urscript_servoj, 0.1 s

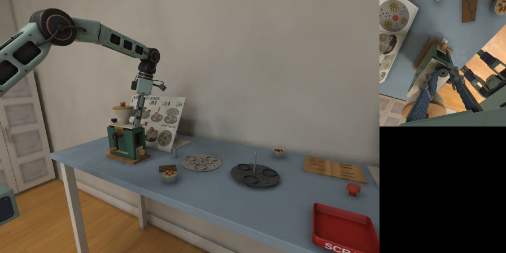R joints 19 41 12 64 1 88 -146, 571 -87 191, -18 19 -97, -70 -71 -1, 27. Torso joints 349. Base. Camera -81 -690 373, 86 45 -25, 46 -89 -2
servoj([0.3399, 0.7165, 0.2013, 1.1109, 0.0213, 1.5403, -2.5413])
rq_move(206)
set_torso([0.349])
set_base([0.000, 0.000, 0.0000])

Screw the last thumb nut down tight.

servoj([0.3561, 0.6426, 0.1457, 1.2330, 0.1319, 1.4228, -2.2174])
rq_move(223)
